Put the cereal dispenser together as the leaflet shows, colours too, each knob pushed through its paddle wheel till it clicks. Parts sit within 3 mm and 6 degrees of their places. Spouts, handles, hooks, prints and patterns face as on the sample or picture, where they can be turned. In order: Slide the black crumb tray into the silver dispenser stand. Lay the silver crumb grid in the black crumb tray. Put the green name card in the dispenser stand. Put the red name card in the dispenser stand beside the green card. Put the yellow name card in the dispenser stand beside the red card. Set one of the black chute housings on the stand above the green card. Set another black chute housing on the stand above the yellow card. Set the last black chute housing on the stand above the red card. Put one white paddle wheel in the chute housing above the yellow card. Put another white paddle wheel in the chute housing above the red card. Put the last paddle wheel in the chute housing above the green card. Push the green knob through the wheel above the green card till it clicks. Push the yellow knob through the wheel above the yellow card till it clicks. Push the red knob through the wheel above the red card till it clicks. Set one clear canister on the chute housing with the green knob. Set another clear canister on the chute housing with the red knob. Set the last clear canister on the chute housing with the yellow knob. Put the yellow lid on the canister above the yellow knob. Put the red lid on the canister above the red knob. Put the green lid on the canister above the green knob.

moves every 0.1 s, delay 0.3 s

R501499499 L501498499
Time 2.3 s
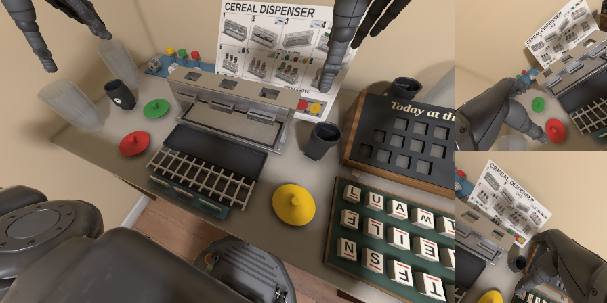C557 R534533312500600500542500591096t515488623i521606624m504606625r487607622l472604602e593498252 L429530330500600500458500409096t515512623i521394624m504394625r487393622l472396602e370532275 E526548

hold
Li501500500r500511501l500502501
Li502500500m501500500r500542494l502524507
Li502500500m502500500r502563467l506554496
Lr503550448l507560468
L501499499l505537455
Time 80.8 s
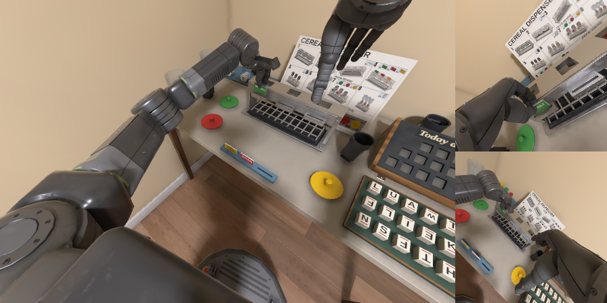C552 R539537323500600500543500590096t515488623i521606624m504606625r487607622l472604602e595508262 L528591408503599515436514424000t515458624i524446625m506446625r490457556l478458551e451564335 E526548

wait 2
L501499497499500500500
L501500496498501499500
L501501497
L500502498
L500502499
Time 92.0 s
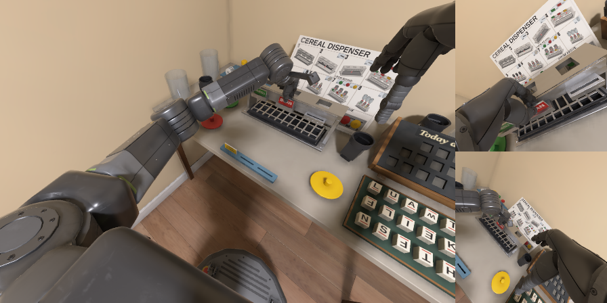C552 R559537313506598517535483592096t515488623i521606624m504606625r487607622l472604602e614514243 L551594389510599512441515421000t514460623i524448626m506448625r490457556l478458551e461570332 E526548

hold
R503501497 L500500499t506466482i495519491m498519489
R508503495 L500501499t502487496i498507498m499507497
R517507491 Lt500501500i500499500m500499500
R524511487
R532516483 L499499499t500500499i500498500m500498500
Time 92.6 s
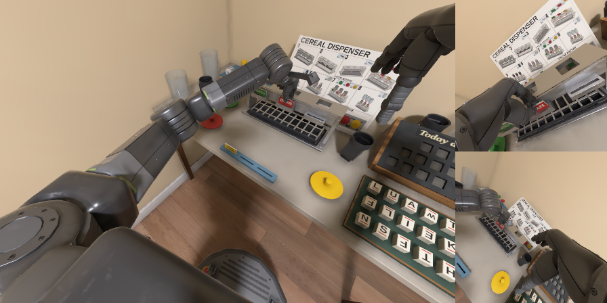C552 R561538312506598517535482592096t515488623i521606624m504606625r487607622l472604602e616515242 L551594389510599512441516421000t514461624i523448626m506448625r490457556l478458551e462570332 E526548

R537518481 L499496499t500500499i500497500m500497500
R540519480 L499490499t500504499i500493499m500492500r500501501l500501501
R541519479 L497483497t501507500i500492499m500490500r500500503
R540519478 L491477492t501505501m500494500r500502506l500501504
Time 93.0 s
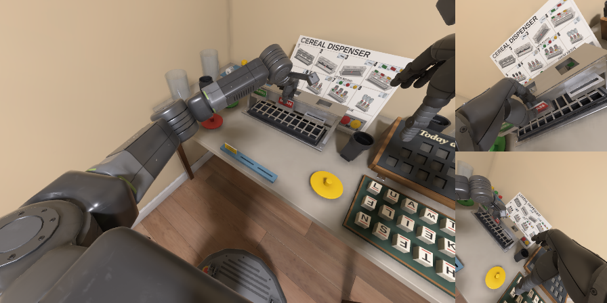C552 R573544306506598517535482592096t515488623i521606624m504606625r487607622l472604602e624523231 L550594389510599512441515421003t514464624i523446626m506446625r490457556l478458551e461570332 E526548

R539519479500500500500e509522452 L484476486t501501501r500501503l500501503
R534517482e505518457 L471492481501501499500m500501500r500503504l501501506
R528513485 L462512477r500501505l500500503
R519509490 L455526476501501499500l500500503
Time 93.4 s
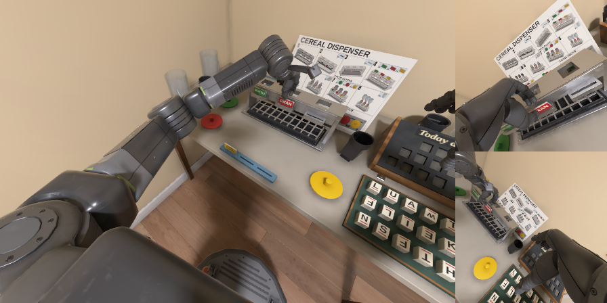C552 R590552298505598517534482592096t515488623i521606624m504606625r487607622l472604602e629533211 L547586386510599512441516421016t515469624i523438625m506437625r490459561l478460554e458568334 E526548

R511505494 L455528476502501498500r500500502l500500502
R505502497 L456527476502501498500r500500501
L456527475502501499500e446513484
L456527474502502499500
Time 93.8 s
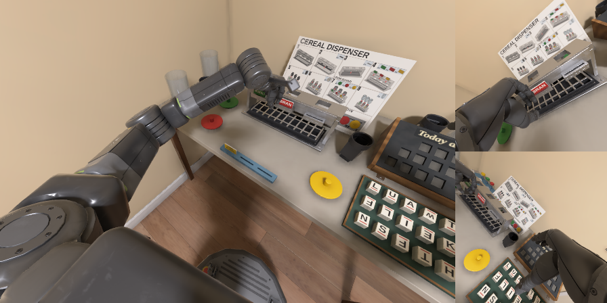C552 R599557294505598517534482592096t515488623i521606624m504606625r487607622l472604602e630539201 L532594377512598515440519422015t515468624i524438625m506438625r490460566l478460558e439576331 E526548

L456527475l501501501
L456526475501501499500
L456526476502501499500
L460525477502501499500
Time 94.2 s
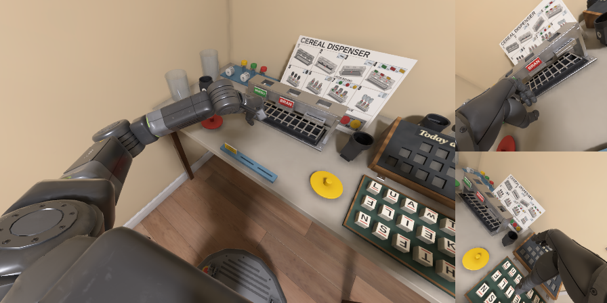C552 R600557294505598517534483592096t515488623i521606624m504606625r487607622l472604602e631539200 L516603368514597517439522424015t515468624i524438625m506438625r490460566l478460559e422580325 E526548

L466521480501501499500
L475515485501501499500
L485509491
L493504496
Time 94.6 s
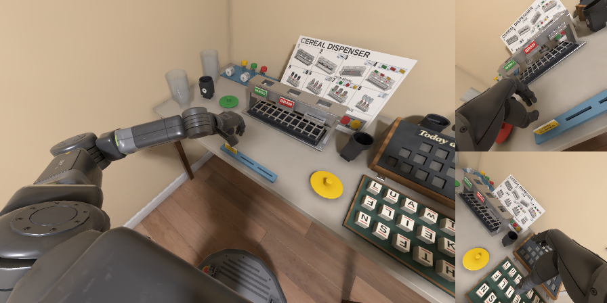C552 R600557294505598517534482592096t515488623i521606624m504606625r487607622l472604602e631539200 L499615358516597520438526426015t515468624i523438625m506438625r490460566l479461560e399579312 E526548

hold
hold
hold
hold
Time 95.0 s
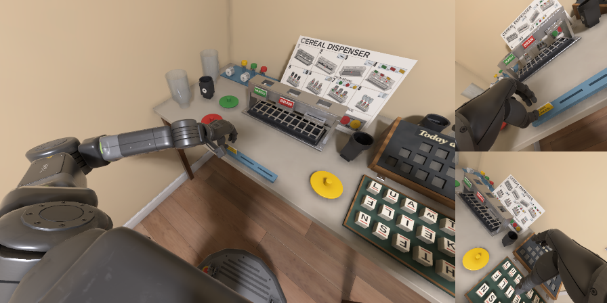C552 R600557294505598517535482592096t515488623i521606624m504606625r487607622l472604602e631539200 L494617355517596520438526426015t515468624i523438625m506438625r490460566l479461560e394578309 E526548

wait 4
R500500500 L499500501
hold
hold
R499499500 L500500500
hold
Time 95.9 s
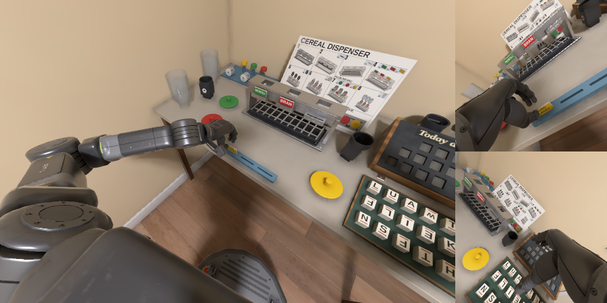C552 R600557294506598517534482592096t515488623i521606624m504606625r487607622l472604602e631539200 L494618356517597520438526426015t515468624i523438625m506438625r490460566l479461560e394578309 E526548

hold
R500499500 L501500499498500501500
L503501498497500503500
L504506498496500503500
L503511498496500503500
L502511499497500502500
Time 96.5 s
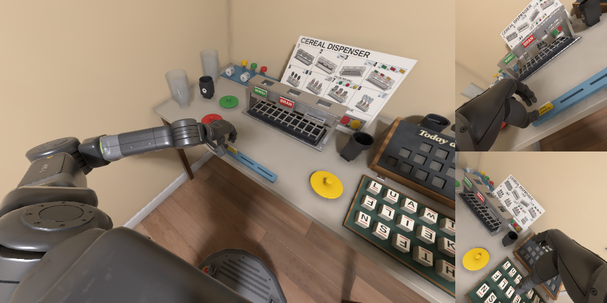C552 R600557294506598517535482592096t515488623i521606624m504606625r487607622l472604602e631539200 L495618356516597519438524426015t515468624i523438625m506438625r490460566l479461560e395578310 E526548

L500507500
hold
L500501499
hold
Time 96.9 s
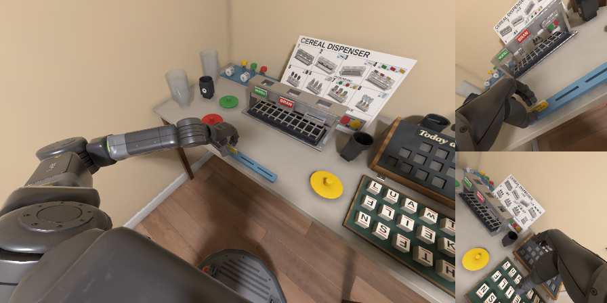C552 R600557294506598517534482592096t515488623i521606624m504606625r487607622l472604602e631539200 L496622355512598514437519425015t515468624i524438625m506438625r490460566l479461560e397580310 E526548

hold
hold
L500500500t500496500i500504500m500504500
L499501500
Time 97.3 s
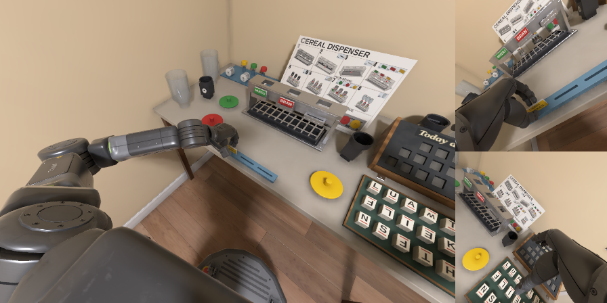C552 R600557294506598517534482592096t515488623i521606624m504606625r487607622l472604602e631539200 L496623355512598514437519425015t515468624i523438625m506438625r490460566l479461560e397580310 E526548

Lt500496500i500504500m500505500
Lt500496500i500504500m500505500
Lt500496500i500504500m500505500
Lt500496500i500504500m500505500
Lt500501500i500505500m500500499
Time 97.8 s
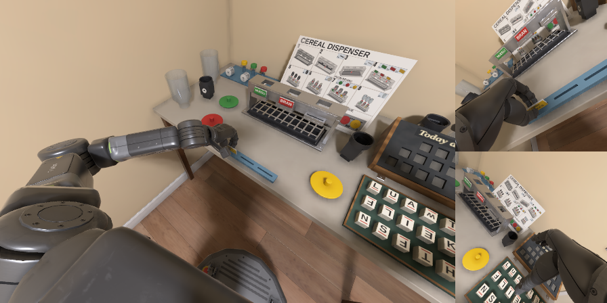C552 R600557294506598517534482592096t515488623i521606624m504606625r487607622l472604602e631539200 L495623355512598514437519425005t515463624i524443625m506444625r490460566l479461560e397580310 E526548

L500499500t500498499i500501500m500501499
L500495500t502480492i498508496m499509495r500500498l500499498
L501489500t505462480i496516491m498518490r500500497l500500497
L508480501t507454469i495522487m498523485r500500497l501500497
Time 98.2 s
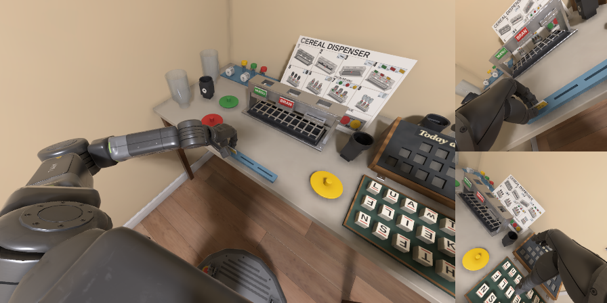C552 R600557294506598517534482592096t515488623i521606624m504606625r487607622l472604602e631539200 L495623355512598514437519425002t515463625i524446626m506446625r490460566l479461560e397580310 E526548

L518476503t507455470r500500497l501500497e518499515
L532476505500500501500i493521489r500500497
L542478508500500502500t507457471i495522488r500500497l500500498
L548480508r500500497l500500498
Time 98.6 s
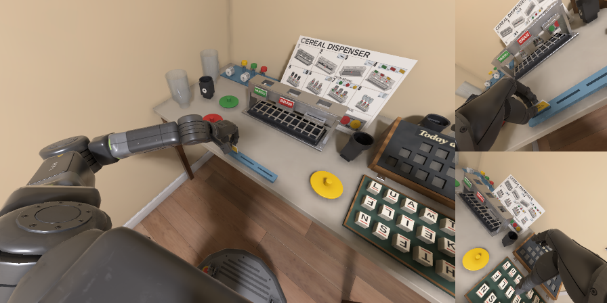C552 R600557294506598517534482592096t515488623i521606624m504606625r487607622l472604602e631539200 L498618355512598514437519425000t515459623i524447624m506447625r490460563l479461557e398580311 E526548

L549480508501500501500
L548480508501500501500i495523487r500499497l500499498
L548480508501500501500
L548480508501500501500
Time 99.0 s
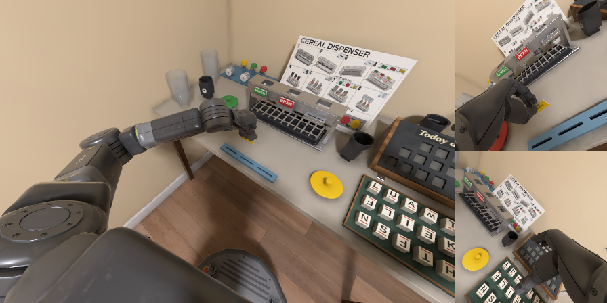C552 R600557294506598517535482592096t515488623i521606624m504606625r487607622l472604602e631539200 L514610358510598514437517425000t515459623i523446625m506447625r491460559l479461554e414583321 E526548

L547480508501500501500r499499499l500499499e552488512
L547479508501500501500e552485510
L547480508501500501500e551484507
L547481508501500501500r500499499l500499499
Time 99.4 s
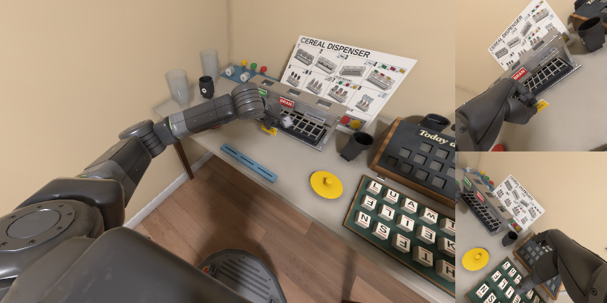C552 R600557294506598517535482592096t515488623i521606624m504606625r487607622l472604602e630539200 L536601363508599515436517425000t515459623i523446625m506447624r490459557l479460552e441581329 E526548

L547479508501500501500
L547479508501500501500
L545481508
L538487507501500500500
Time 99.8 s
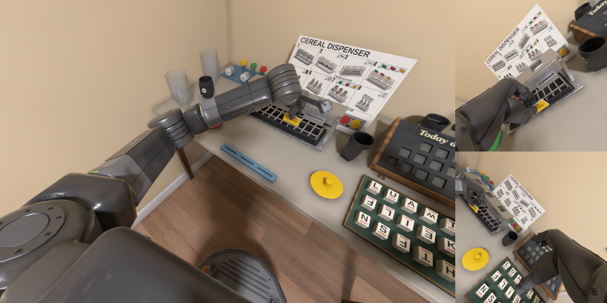C552 R600557294505598517535483592096t515488623i521606624m504606625r487607622l472604602e630539200 L553594366506599515436516425000t515459623i523446625m506447624r490458556l478458551e457576331 E526548

L528494505501500500500
L514502503
L504507501
hold
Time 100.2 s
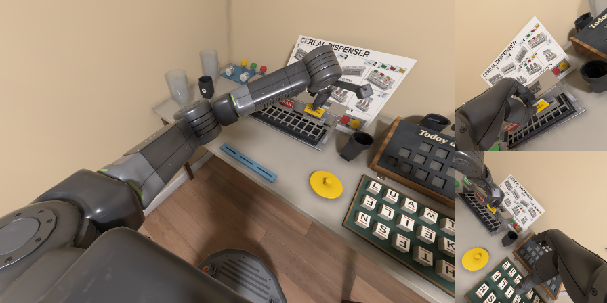C552 R600557294505598517535482592096t515488623i521606624m504606625r487607622l472604602e630539200 L571588369504599516436515425000t515459623i523446625m506447624r490458556l478458551e476568329 E526548

L498502500
hold
hold
Lt506458472m498523485r500499500
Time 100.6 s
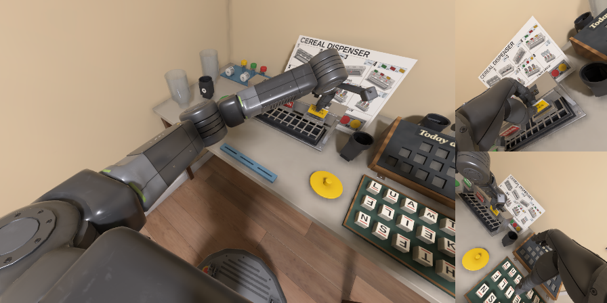C552 R599557294505598517534482592096t515488623i521606624m504606625r487607622l472604602e630539200 L573590370505599516436515425000t515459623i523446625m506447624r490458556l478458551e480568327 E526548

hold
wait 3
L498498499
hold
hold
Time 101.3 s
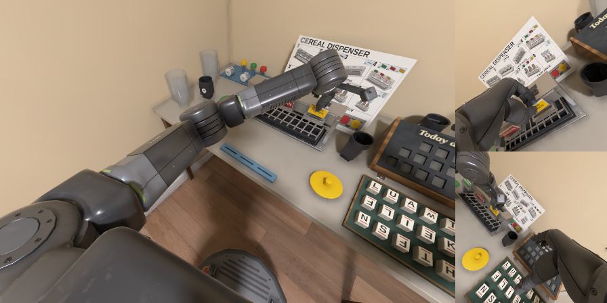C552 R600557294505598517535482592096t515488623i521606624m504606625r487607622l472604602e630539200 L573590370505599516436516425000t515459623i523446625m506447624r490457556l478458551e480568328 E526548

hold
L498499500498502502500
L498500500496504503500
L499501500497504503500
L499503500
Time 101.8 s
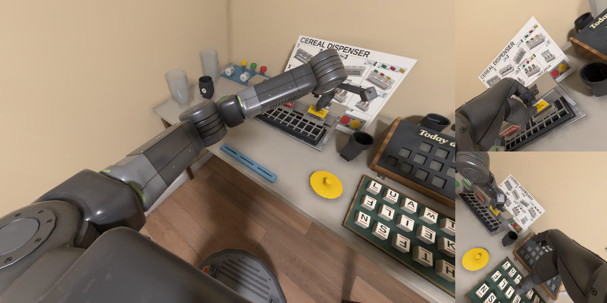C552 R600557294505598517535482592096t515488623i521606624m504606625r487607622l472604602e630539200 L573590370504599515435514425000t515459623i523446625m506447624r490457556l478458551e480567328 E526548

L499503499
L499503499499500499500
L498502500498500498500
L498503500497500497500
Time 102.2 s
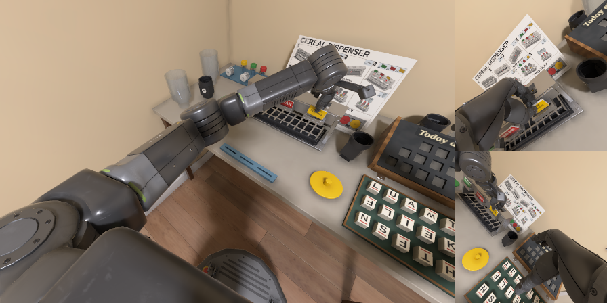C552 R600557294505598517535482592096t515488623i521606624m504606625r487607622l472604602e630539200 L573592370502599513432510427000t515459623i523446625m506447624r490457556l478458551e481567327 E526548

L498504500497500496500
L497505500498500497500
L497505501499500498500
hold
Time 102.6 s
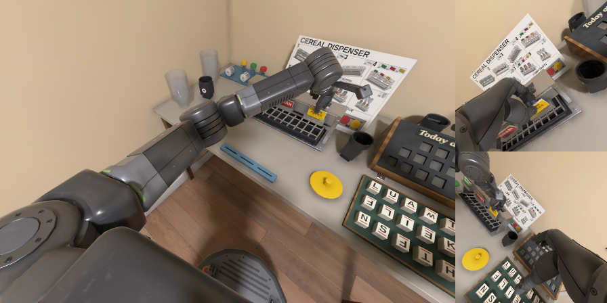C552 R600557294505598517534482592096t515488623i521606624m504606625r487607622l472604602e630539200 L573593370506599509432511427000t515459623i523446625m506447625r490457556l478458551e480568328 E526548

hold
hold
L498501500500499502500t506459473m498524484
L499497499502499504500
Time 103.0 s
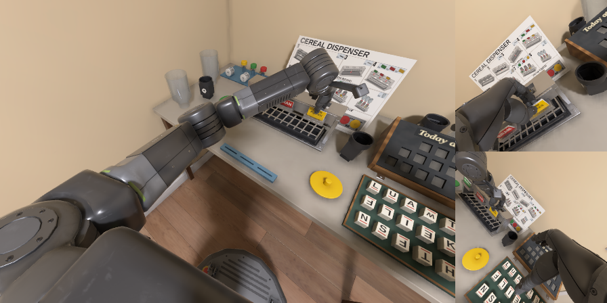C552 R600557294505598517535482592096t515488623i521606624m504606625r487607622l472604602e630539201 L573593370508599509432512427000t515459623i523446625m506447625r490457556l478458551e479569328 E526548

L499494499503500504500
L499491499503500504500
L499492499
L499495498501500501500
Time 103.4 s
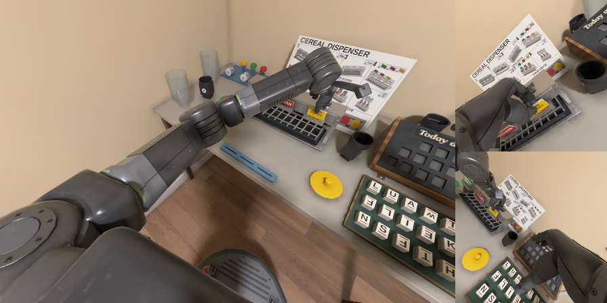C552 R600557294505598517535483592096t515488623i521606624m504606625r487607622l472604602e630539200 L573592370504599510432510427000t515459623i523446625m506447624r490457556l478458551e480568327 E526548

hold
hold
hold
hold
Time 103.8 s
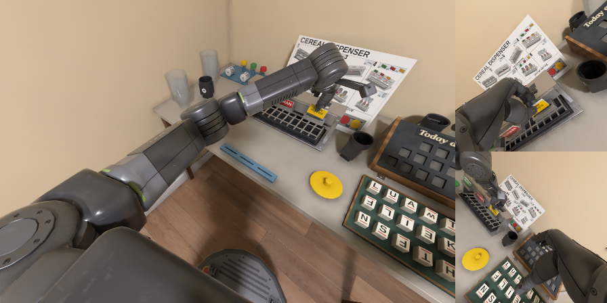C552 R600557294505598517534482592096t515488623i521606624m504606625r487607622l472604602e630539200 L573590370502599512432510427000t515459623i523446625m506447624r490457556l478458551e481566327 E526548

hold
L499500500501501499500
L500502500502502498500e496501501
L500504500
L499503500501501499500
L498503500
